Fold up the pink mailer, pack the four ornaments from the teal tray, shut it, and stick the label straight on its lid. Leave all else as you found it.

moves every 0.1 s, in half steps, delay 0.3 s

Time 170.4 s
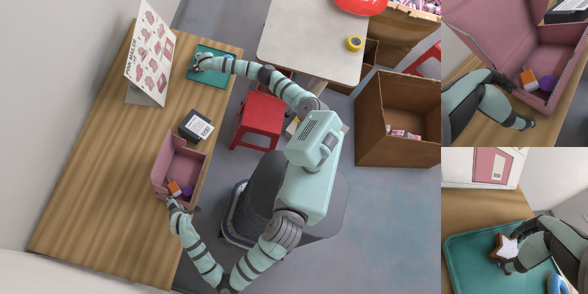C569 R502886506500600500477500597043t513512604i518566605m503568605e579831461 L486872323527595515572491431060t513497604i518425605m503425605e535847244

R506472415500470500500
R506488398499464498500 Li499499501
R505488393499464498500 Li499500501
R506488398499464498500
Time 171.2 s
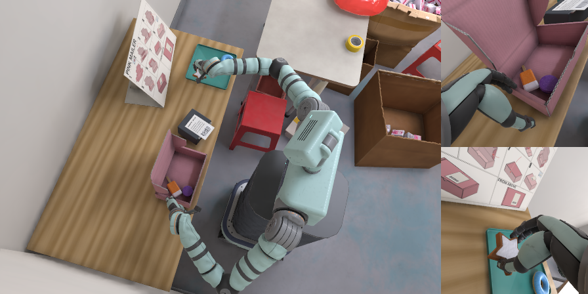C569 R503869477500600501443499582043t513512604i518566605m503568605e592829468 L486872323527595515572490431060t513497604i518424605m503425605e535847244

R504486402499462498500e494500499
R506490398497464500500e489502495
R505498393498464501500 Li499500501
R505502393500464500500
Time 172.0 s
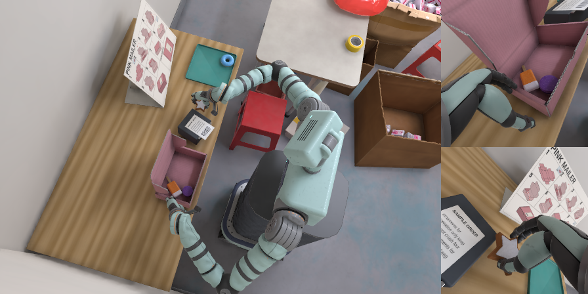C569 R506866430500600501407499537043t513512604i518566605m503568605e588833464 L486872322527595515572491431060t513497604i518424606m503425605e535847244

R505500396500464500500
R515498396498466501500 Li499499499
R521496394497466500500
R517498397499466498500
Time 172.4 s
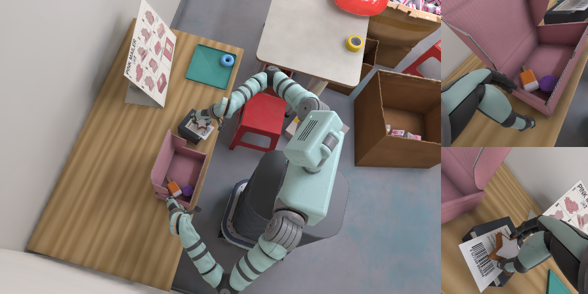C569 R507866410500600501401500514043t513512604i518566605m503568605e580837458 L486872322527595515572491431060t513497604i518425606m503425605e535847244

R504500399500468500500
R469500409500482500500
R439504421
R429528435
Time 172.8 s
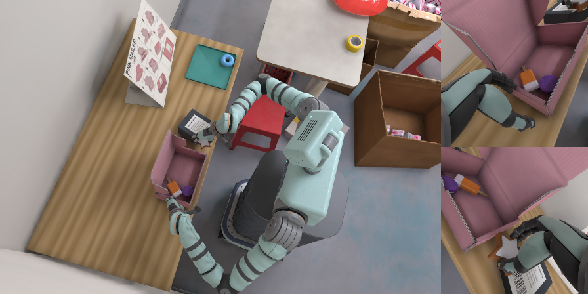C569 R510866387500600501401500488043t513512604i518566605m503568605e571840449 L486872322527595515572490431061t513497604i518424605m503425605e535847244

R436554455498500501500
R464572491
R492578520 Li498500501
R502558523
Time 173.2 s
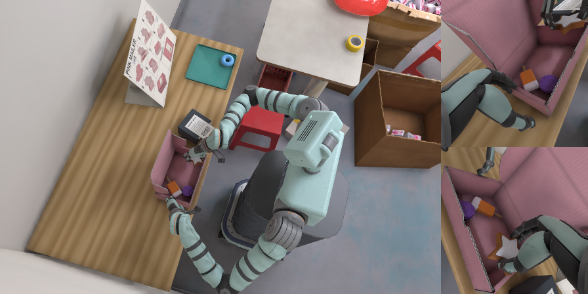C569 R498871370501600501401501483043t513512604i518566605m503568605e560842434 L486872322527595515572491431060t513497604i518424605m503425605e535847244

R503534510
R501524502i498491499m502493499
R500524500
R500514500
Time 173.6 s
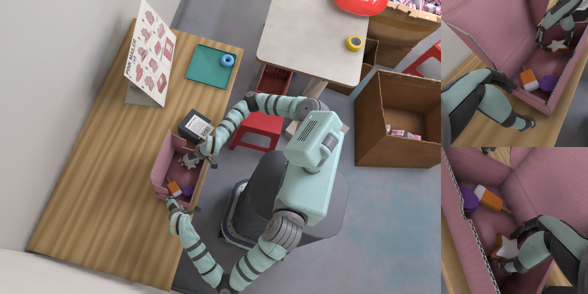C569 R495885372500600501402500483043t513512604i518566605m503568605e564847435 L486872322527595515572491431060t513497604i518424606m503425605e535847244

R501504502
Li499500500
hold
hold
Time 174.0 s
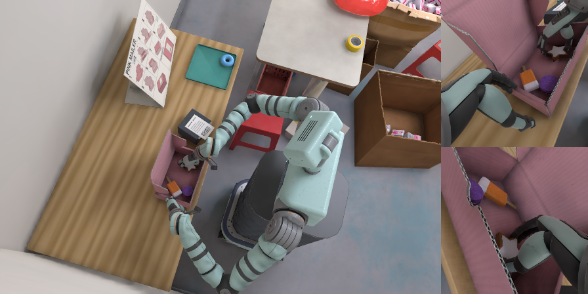C569 R495890372500600501401500483044t513512604i518566605m503569605e565849434 L486872322527595515572491431060t513497604i518424606m503425605e535847244

hold
R501498502
R502498503
hold
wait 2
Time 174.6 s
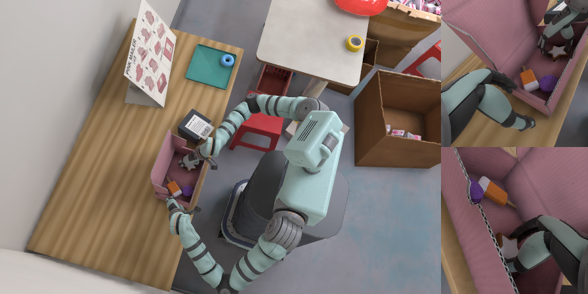C569 R495890372500600501401500483044t513512604i518566605m503569605e565849434 L486872322527595515572491431060t513497604i518425605m503425605e535847244

R500496500t500508499i499495499m501496499
R500494500t499500500i500499500m500499500
R500490500t500499500i500501500m500501500
R502480499t500499500i500502500m500502500
R504450495t500499500i500503500m500503500
R507420490t500498500i500503500m500503500
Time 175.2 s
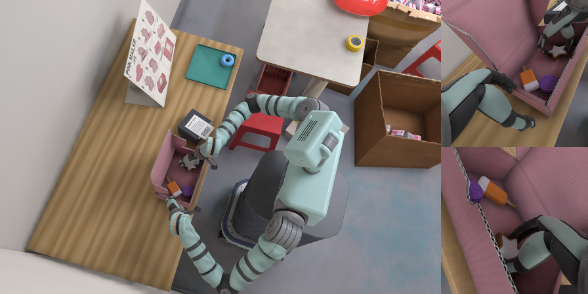C569 R495889372500600501401500483045t512510604i518567605m503569605e565848434 L486872322527595515572491431060t513497604i518425605m503425605e535847244

R519406496t500492500i499510500m501509500e479464515 Li499499499
R534408510t500487500i499516499m501515499
R559442534t500484499i499516499m501517499
R578478558t500486499i500511499m500511500
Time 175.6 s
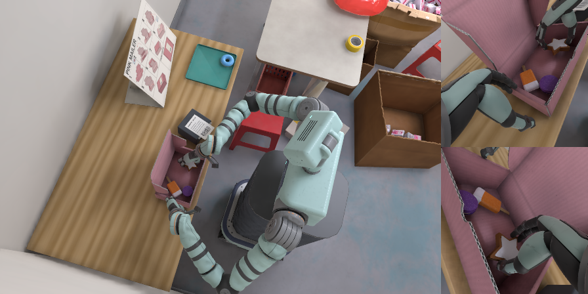C569 R497877371500600500401500483050t512508604i519570605m503572605e562843436 L486872322527595515572491431060t513497604i518425605m503425605e535847244

R572494577499508498500i500506499 Li498500501
R555498588499516498500
R534500599500522497500
R518498605502526499500
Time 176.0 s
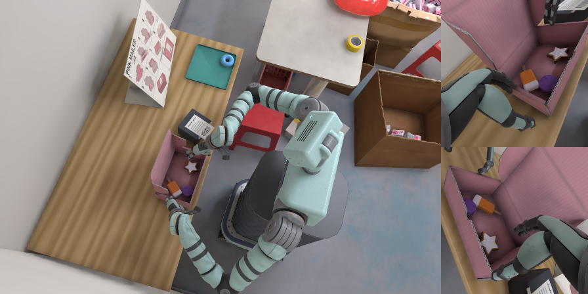C569 R510866380499600500401499484081t512491604i518588604m503589605e571841449 L486872322527595515572491431061t513497604i518424604m503425605e535847244

R513498604502526499500
R516498602502526499500
R519498602502528499500
R519498602502528499500
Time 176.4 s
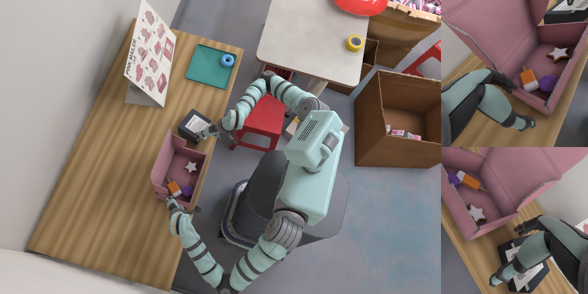C569 R516866402499600500400499501081t512489603i518588605m503590605e586837461 L486872322527595515572491431060t513497604i517424605m503425605e535847244

R517496600500526500500
R516496599500526500500
R519500599502528499500
R522506600502528499500 Li500500501
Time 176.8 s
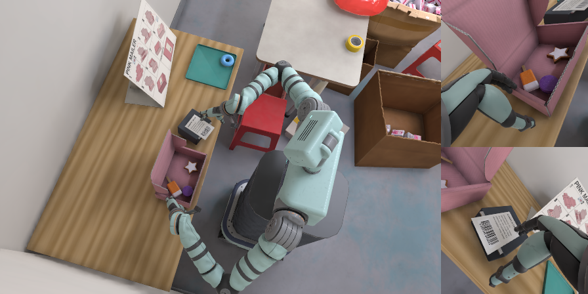C569 R520866425500600500402500521081t512489603i518588605m503590605e600830470 L486872323527595515572491431060t513497604i517424605m503425605e535847244

R521512598502528499500
R520514597501528502500
R521512598501528502500
R522512600502530499500
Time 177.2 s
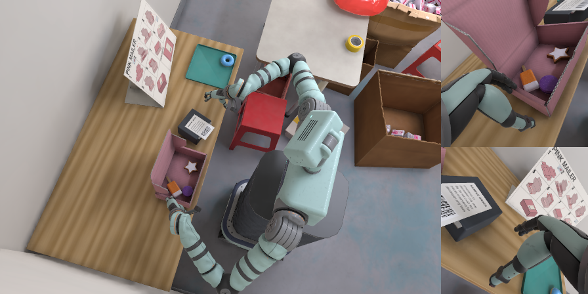C569 R524867447500600500409500541081t512489603i518588605m503590605e612823474 L486872323527595515572491431060t513497604i518424606m503425605e535847244

R521512598502530499500
R521512598502528499500
R521510598503528500500 Li499499499
R522510600503528500500
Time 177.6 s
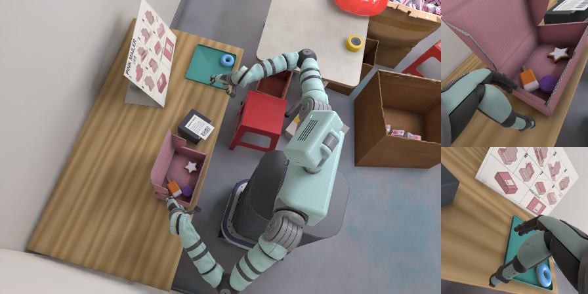C569 R529870469500600500420500560081t512489603i518588605m503590605e620818475 L486872322527595515572491432060t513497604i518425606m503425605e535847244

R521512598500528500500
R521512598500528500500
R520510597503528500500
R519510592503526500500
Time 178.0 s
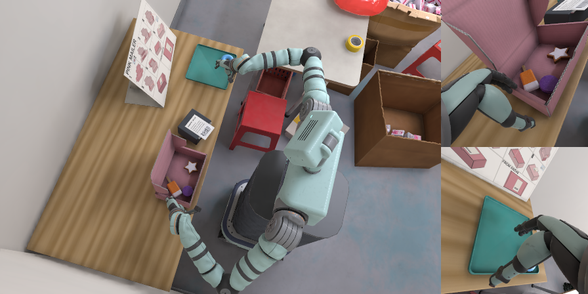C569 R534873491500600500435500576081t512489603i518588605m503590605e623816475 L486872323527595515572490432060t513497604i518424605m503425605e535847244

R515508570502522499500
R510504545502516499500
R504500519 Li499500501
hold
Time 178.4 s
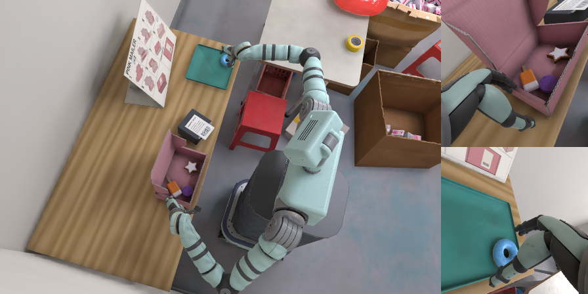C569 R538876512500600500451500587081t512489603i518588605m503590605e620818475 L486872323527595515572490432060t513497604i518424605m503425605e535847244

hold
hold
hold
hold
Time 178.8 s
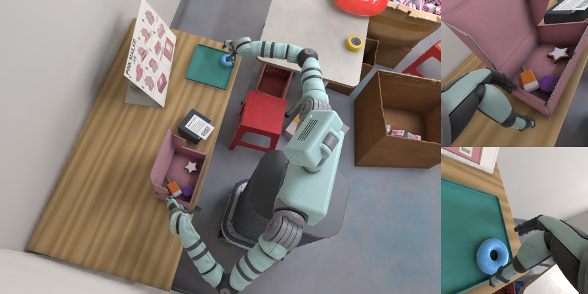C569 R539877517500600500456500590081t512489603i518588605m503590605e620818475 L486872323527595515572490432060t513497604i518425605m503425605e535847244

hold
R498496497
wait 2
Li500499500
hold
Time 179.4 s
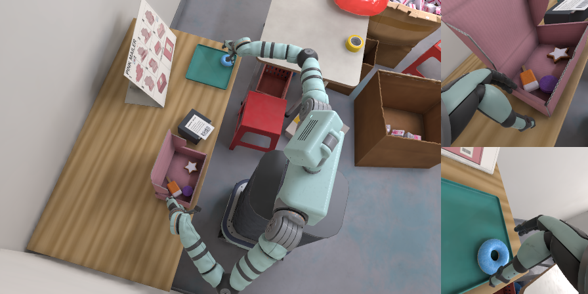C569 R539877517500600500456500590081t512489603i518588605m503590605e619819475 L486872323527595515572491431060t513497604i518425606m503425605e535847244

R500506497500502500500t500503501i500498501m500497500
R499522496500506500500
R499532498500506500500 Li499499500
R499536498500504500500
R500536497
R500534497500502500500
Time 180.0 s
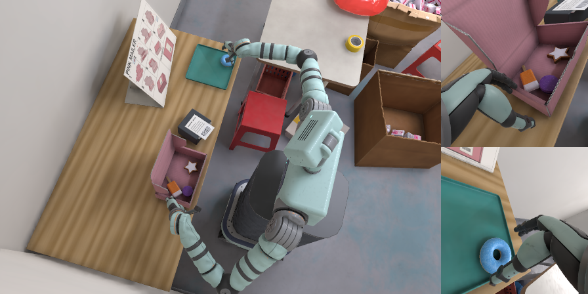C569 R538880516500600500458500591081t512491604i518587605m503587605e618822474 L486872322527595515572490432060t513497604i518424605m503425605e535847244

R499522498
R499508498
hold
hold
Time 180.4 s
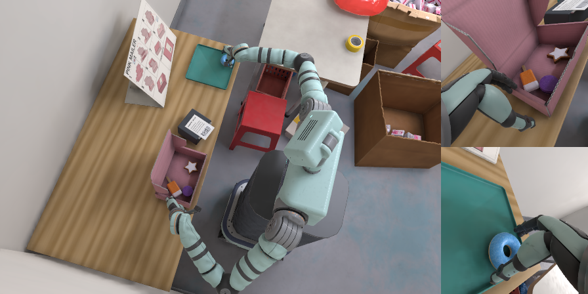C569 R538888516500600500460500591081t512492604i518586605m503587605e617826472 L486872323527595515572490432060t513497604i518424605m503425605e535847244

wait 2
Rt500507500i500495500m500494500
R502498499t500513500i500490500m500489500
R502500499i500489500m500488500
Rt500503500i500499500m500499500
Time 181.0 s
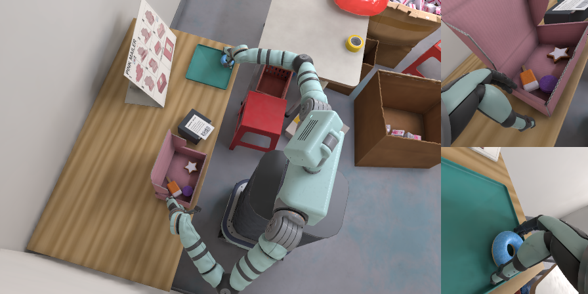C569 R538889516500600500460500591079t513493604i518585606m503586605e617826472 L486872323527595515572490432060t513497604i518424605m503425605e535847244

R499498498t500508501i500497501m500499500
Rt500514501i500493501m500498500
Rt501515501i500491501m500496500
Rt501515500i499489500m500493500
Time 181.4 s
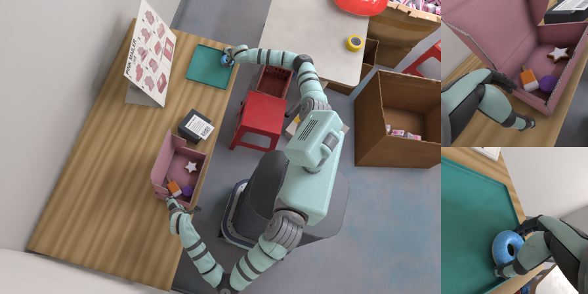C569 R538890516500600500460500591066t513501604i518579606m503580605e617827472 L486872323527595515572490432060t513497604i518424605m503425605e535847244

hold
hold
R500476500
R500450500m501495500
R500426493
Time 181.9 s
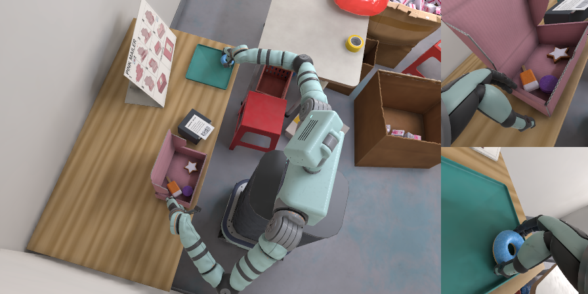C569 R538890516500600500460500591063t513503605i518577606m503579605e617827472 L486872323527595515572490431060t513497604i518424605m503425605e535847244

R497416478500496500500
R488438442500490500500 Li500499499
R481468408500484500500
R479484395500482500500
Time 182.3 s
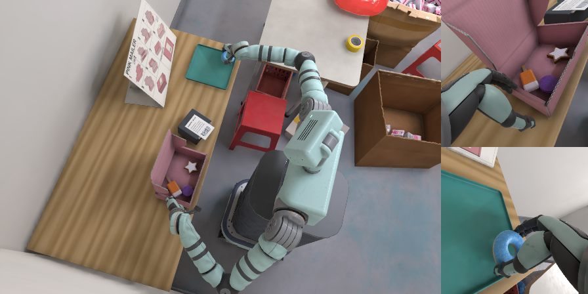C569 R538878515500600500459500591063t513502605i517577605m503578605e619819474 L486872323527595515572490432060t513497604i518425605m503425605e535847244

R479488395499482498500
R480490396499482498500 Li499499501
R480490396498482501500
R478488393498482501500
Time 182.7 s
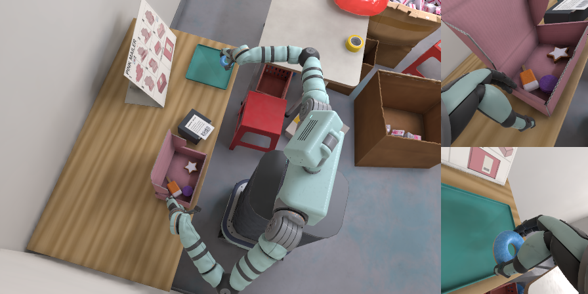C569 R534871496500600501449499586063t513502605i517577605m503578605e620817475 L486872323527595515572490432061t513497604i518424604m503425605e535847244

R478488393499482498500 Li499499501
R476488394499482498500
R479488397498482501500
R480488399498482501500
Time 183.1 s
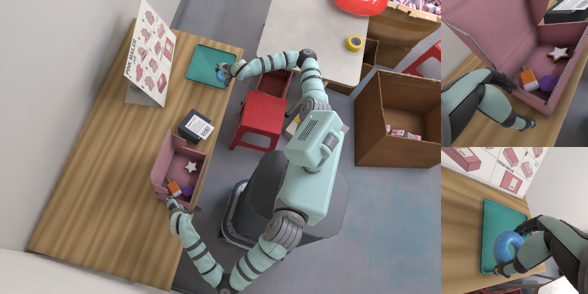C569 R530869474500600501438499578063t513502605i517577605m503578605e616821474 L486872323527595515572490432061t513497604i518424605m503425605e535847244

R479488397499482498500t499515500i500491501 Li499499500
R477488396499482498500
R479488395500482500500
R479492395498484501500
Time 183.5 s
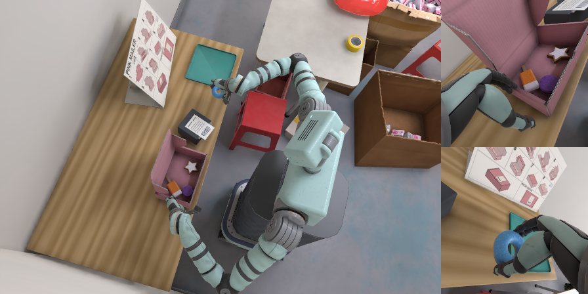C569 R525867451500600501428499569063t513502605i517577605m503578605e605828471 L486872323527595515572490431060t513497604i518424606m503425605e535847244

R479498397497484500500
R480502399499482498500
R480502399500482500500
R479500395498484501500
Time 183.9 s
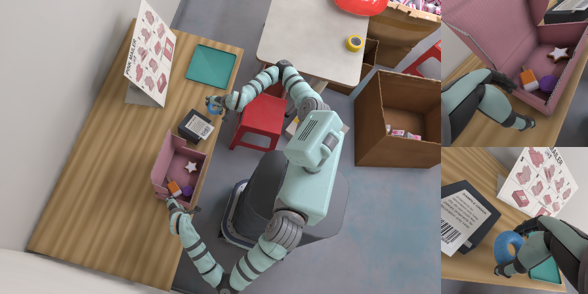C569 R520866428500600501419500559063t512503605i518577606m504579606e590835464 L486872323527595515572491431060t513497604i518424605m503425605e535847244

R479498395498484501500t502515500
R480498396500482500500
R481498398500482500500
R482498395499482498500
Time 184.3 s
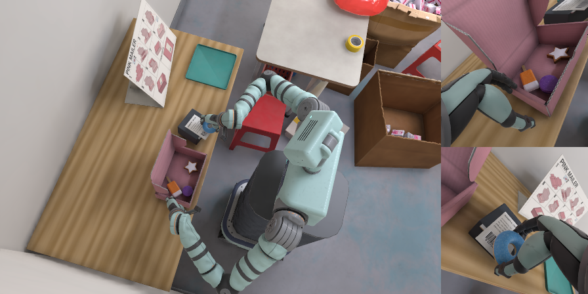C569 R515866405500600501412500548063t512503605i518577606m504579606e575840452 L486872322527595515572491431060t513497604i518424605m503425605e535847244

R479498395497484500500
R464500405498486501500
R446500418498488501500
R424502434 Li498500500
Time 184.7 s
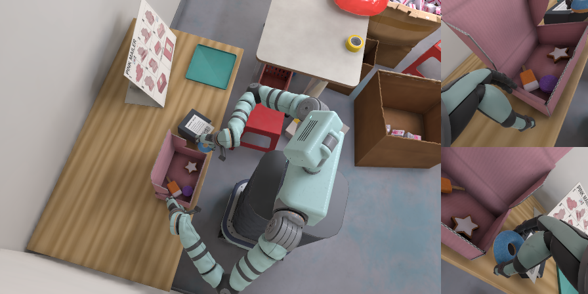C569 R511866382501600501407500536063t513503605i518578606m504578606e561842437 L486872322527595515572491431060t513497604i518424605m503425605e535847244

R407504448498498501500
R405520457
R417542466
R461570486
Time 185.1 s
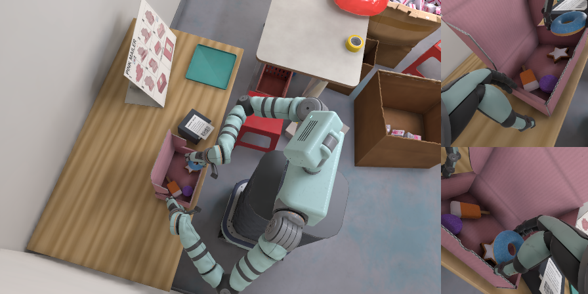C569 R497867365501600501405500530063t513503605i518578606m504578606e551838421 L486872322527595515572491431061t513497604i518424605m503425605e535847244

R502584506e516526506
R513564511
R506536508
R501526504
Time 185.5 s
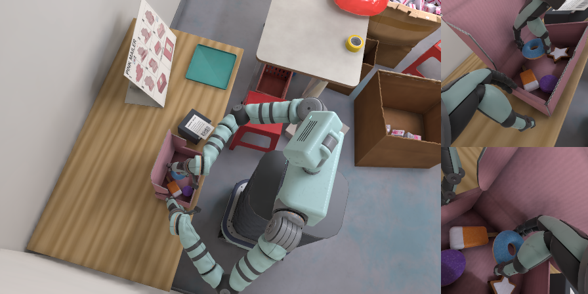C569 R484879359501600501405501530063t513503605i518578606m504578606e549839414 L486872322527595516572491431060t513497604i518424605m503425605e535847244

R500524503
R501514502
hold
hold
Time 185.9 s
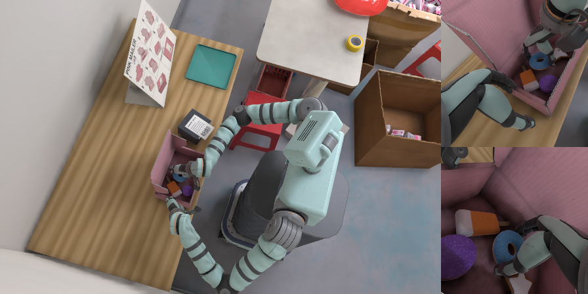C569 R485888360500600501404500530063t513503605i518578606m504578606e551841414 L486872322527595515572491431060t513497604i518424605m503425605e535847244

hold
R500498500
Rt500511500i499493500m500496500
R500494500t500504500i500498500m500499500
R501490502t500499500i500501500m500501500
R503482500t500499500i500501500m500502500
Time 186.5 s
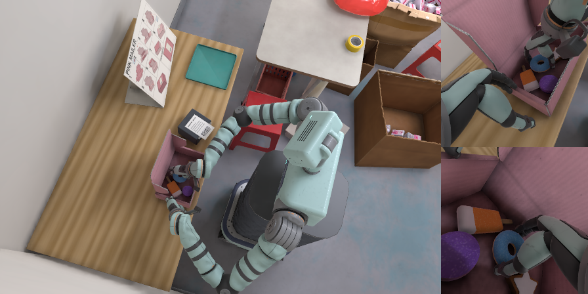C569 R485890360500600501404500530063t513502605i518578606m504578606e551842414 L486872322527595515572491431060t513497604i518424605m503425605e535847244

R503474500t500498500i500502500m500502500
R500468497502502506500t500498500i500502500m500503500
R499466496504504512500t500495500i500506500m500506500 L503506500
R497476492507506520500t500492500i500506500m500507500 L503494500
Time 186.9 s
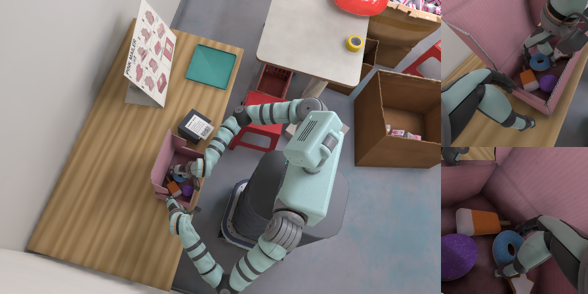C569 R485885360499600501405499530068t513500605i518580606m503581606e551841414 L486872322527595515572491431060t513497604i518424605m503425605e535847244

R493488493509508523500i500505499e497498485 L501480502496502498500i499500500
R494492492508506521500 L500470503
R494492495506504518500t500498500 L500470503i501500500
R481494504 L486480508i501500500
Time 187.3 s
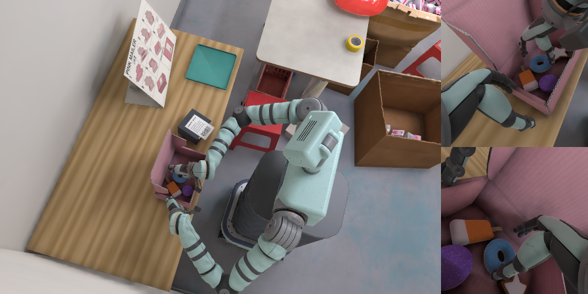C569 R484882358487599505407486534080t513494604i518586605m503587606e550841413 L486870322528595514572489431061t513497604i516424605m503425605e534845244

R462496512t500499500 L469490512
R454498515 L460496513e476504532
R453498516 L459498515
R456498514 L460498513
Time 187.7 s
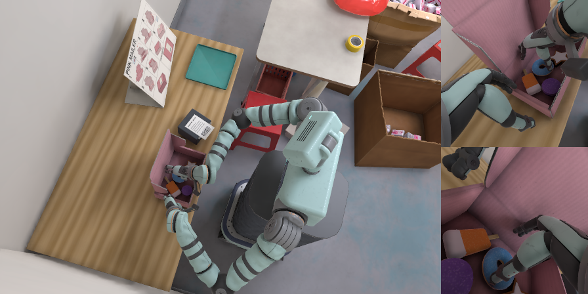C569 R478881359479597508409478535081t513491604i518584606m503587606e549839411 L482866324528595513571489431060t513497604i517424605m503425605e529842245

R463494514 L466498512
R489480508500498500500e490480503 L483496507
R511466502499494498500i500504499m500501499
R524456503499486491500 L503496500
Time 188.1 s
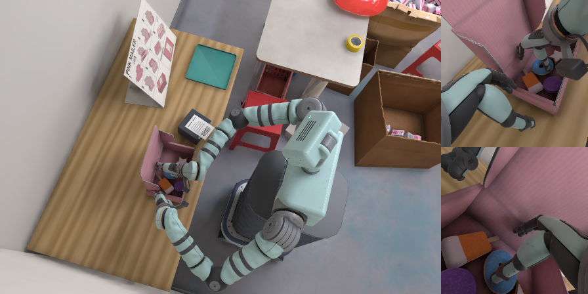C569 R468881362480598508409478535081t513491604i518584606m503587606e546835408 L473867326529595513571488431060t513497604i517424605m503425605e524842252

R526450506497480485500
R523450508496480483500
R523452508496480483500
R519460506496484488500m500499500
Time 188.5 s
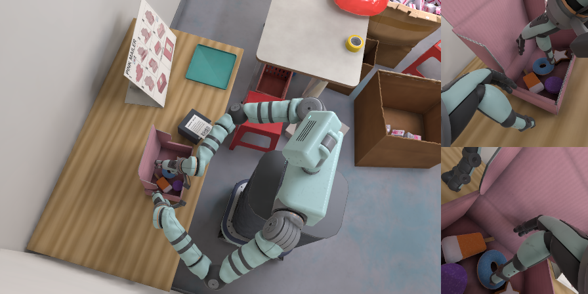C569 R472872362485599505405484526081t513491604i518587605m503588605e545831415 L472867326528595514571489431060t513497604i517424605m503425605e524842252

R513472505497488492500
R510484503
R504492502499498498500
hold
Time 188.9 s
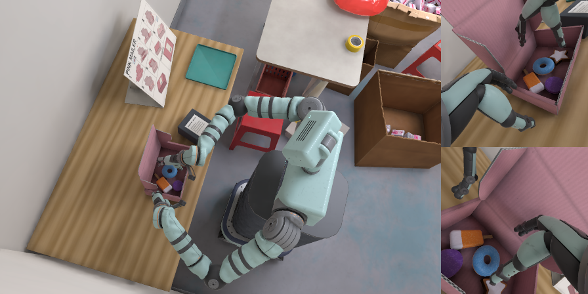C569 R476865363494600501401493514081t513491604i518587605m503588605e545828420 L472867326528595514571489431060t513497604i517424605m503425605e524842252

hold
hold
hold
R505498504
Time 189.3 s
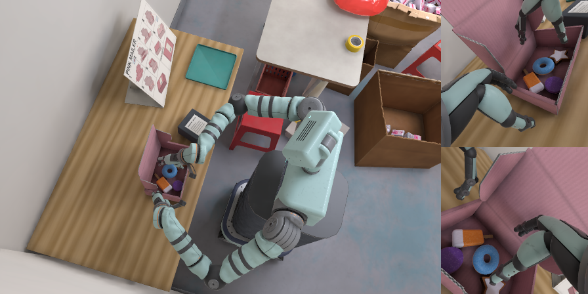C569 R476864363494600501401494513081t513491604i518587605m503587605e545828421 L472867326528595514571489431060t513497604i517424605m503425605e524842252

R508498504 L503496500
hold
R504498502
L503496500
hold
R502498499 L504498502500498500500
